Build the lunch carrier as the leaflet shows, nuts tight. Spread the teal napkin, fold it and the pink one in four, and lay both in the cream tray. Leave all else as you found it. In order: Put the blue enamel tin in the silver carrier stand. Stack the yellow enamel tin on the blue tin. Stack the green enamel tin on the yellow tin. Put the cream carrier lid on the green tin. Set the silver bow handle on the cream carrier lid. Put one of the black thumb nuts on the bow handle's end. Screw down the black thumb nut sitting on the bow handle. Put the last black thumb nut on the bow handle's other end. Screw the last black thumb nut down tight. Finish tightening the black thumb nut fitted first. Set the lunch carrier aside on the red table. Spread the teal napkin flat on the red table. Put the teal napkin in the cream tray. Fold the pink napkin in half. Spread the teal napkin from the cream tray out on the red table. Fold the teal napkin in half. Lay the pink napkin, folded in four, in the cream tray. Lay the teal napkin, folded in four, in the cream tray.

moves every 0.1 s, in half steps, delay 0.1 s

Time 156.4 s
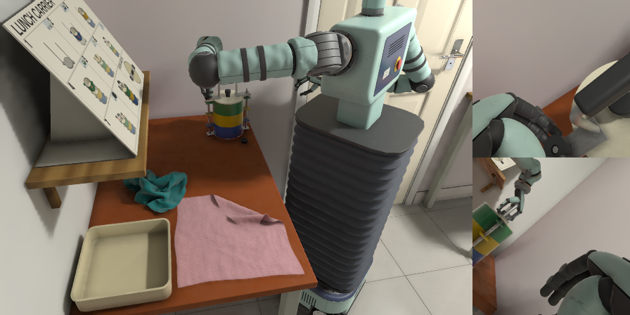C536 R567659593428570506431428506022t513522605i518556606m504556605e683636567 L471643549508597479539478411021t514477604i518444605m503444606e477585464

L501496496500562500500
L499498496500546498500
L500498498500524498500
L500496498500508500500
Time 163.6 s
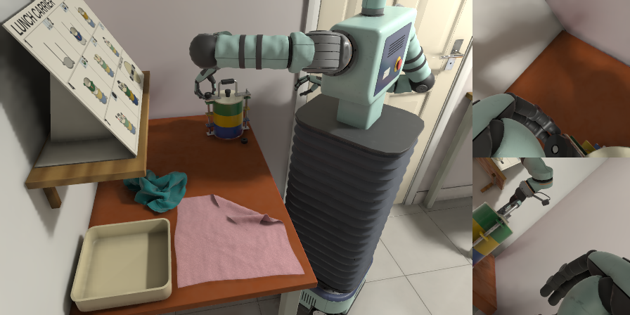C536 R567659593428570506431428506022t513522605i518556606m504556605e683636567 L470643549522597505595478522027t513480604i517441605m503441605e477578479

L502496500502530500500t500499500i500501500m500499500
L502498500500542500500t500494498i500505499m500502499
L502498500500558500500t500488496i500509498m500504498
L504498499500572500500t500484495i500510497m500505498
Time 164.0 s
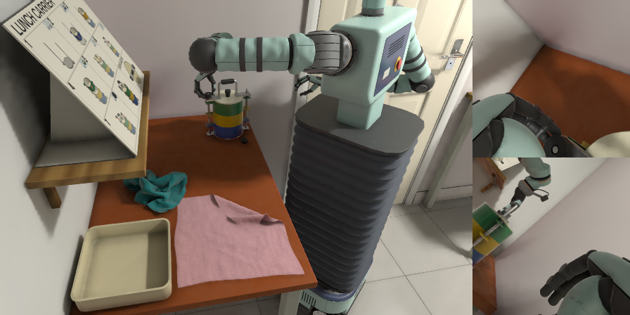C536 R567659593428570506431428506022t513522605i518556606m504556605e683636567 L471643549523597499597477495023t514478604i518442605m503442605e476579476

L502496498500578500500t500486496i500509498
L502496498502580500500m500505499
L502496498502578500500
L502496498500578500500t499486496
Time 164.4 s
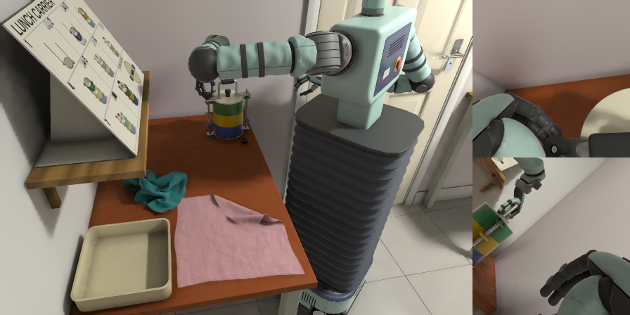C536 R567659593428570506431428506022t513522605i518556606m504556605e683636567 L471643549518597487578478442021t514477604i518443605m503443604e477583468

L502498498500580500500m501505499
L502498498500580500500
L502496498500578500500
L502498498500576498500
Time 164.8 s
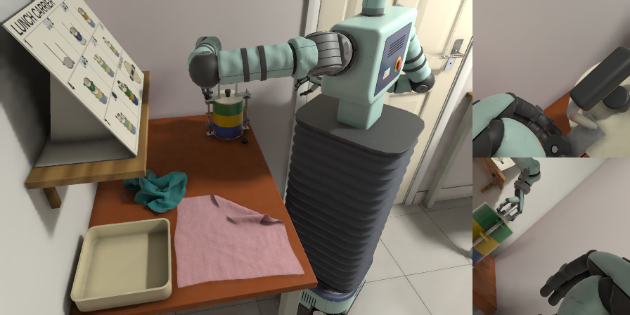C536 R567660593428570506431428506022t513522605i518556606m504556605e683636567 L471643549507597478532477408021t514477604i518443605m504443605e477585464

L502498498500562498500
L502496498500544500500
L500498498500524500500
hold
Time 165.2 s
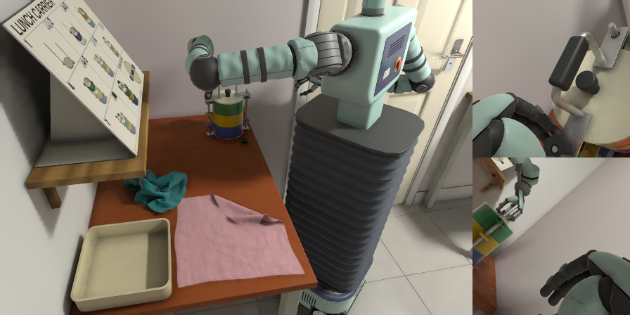C536 R567660593428570506431428506022t513522605i518556606m504556605e683636567 L471643548498597478492478403021t515477604i518443605m504443605e478587464

hold
L500498500500496500500t498490497i499507498m500504499
L500498500500492500500t499497499i500502499m500501499
L500496498500484498500t500501500i500499500m500499500
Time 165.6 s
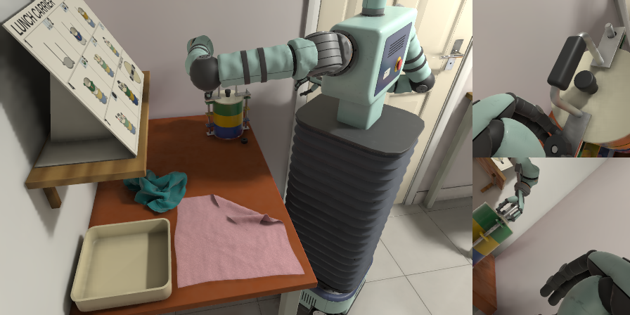C536 R567659593428570506431428506022t513522605i518556606m504556605e683636567 L471643549498598478492478403021t514477604i518444605m504443605e478587464

L498496498498474498500i500498500m500498500
L498498500498456500500t500502500i500498500m500498500
L500498500500438500500t500502500i500498500m500498500
L500496498500422500500i500498500m500498500
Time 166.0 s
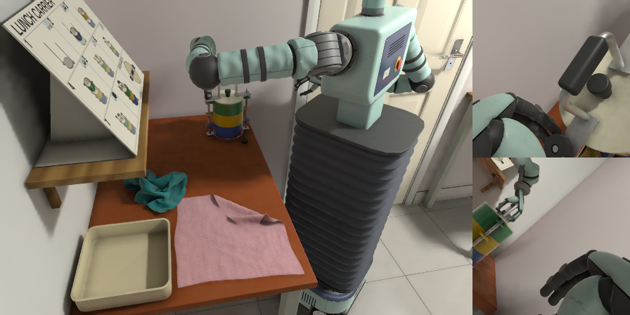C536 R567660593428570506431428506022t513522605i518556606m504556605e683636567 L471643549503597477512477403026t514479604i518441605m504441605e477586464

L500496498500414500500m500499500
L500496498500412500500
L500496498500410500500i500501500
L500496500500410500500t500501500i499500500
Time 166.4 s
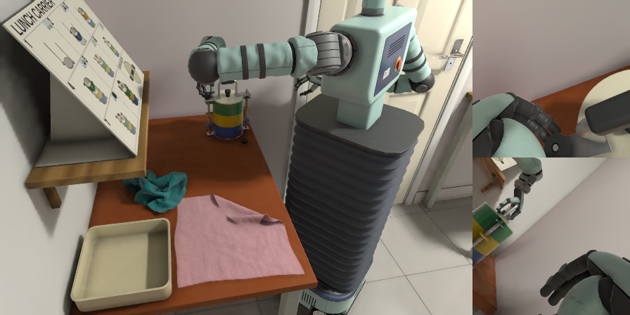C536 R567660593428570506431428506022t513522605i518556606m504556605e682636567 L471643549517597485572477434029t514480604i518439605m504439605e477583465

L500496500500410500500
L500496498500410502500
L501496496500414502500
L501496496500430500500
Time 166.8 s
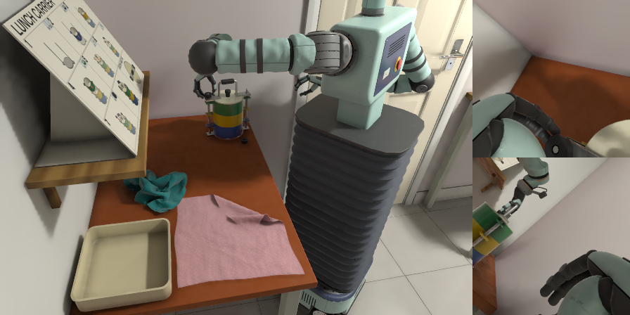C536 R567660593428570506431428506022t513522605i518556606m504556605e683636567 L470643549522597499597478494030t514481604i518440605m504439605e476580473

L502496498500450500500t499501500
L502498498500472500500
hold
hold
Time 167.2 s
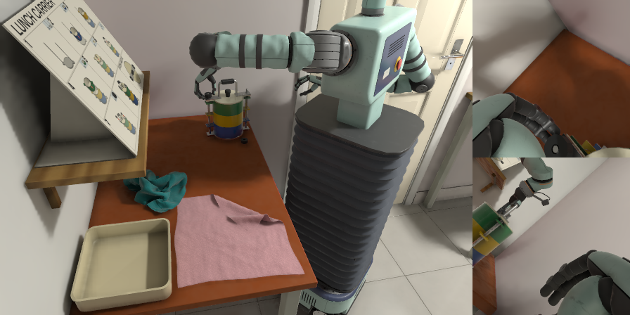C536 R567660593428570506431428506022t513522605i518556606m504556605e683636567 L470643549522597506594477525030t513482604i517439605m504439605e477577479

hold
L500496500500504500500t499496500i500504500m500505500
L500496500500506500500
L502496500500512500500i500504500
